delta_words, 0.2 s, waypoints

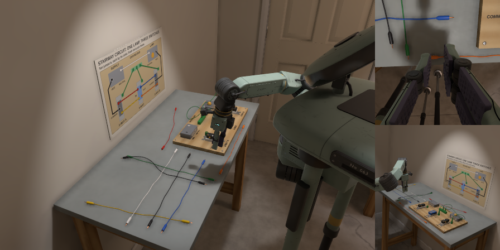R 99 691 942, -12 99 7, 44 -1 90, 17. Base. Camera 823, -1 54 84, 100 2 0

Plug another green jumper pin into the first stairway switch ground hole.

R left 14 down 48 near 63 tipnear 3 ccw 3 tipright 6 B500500500
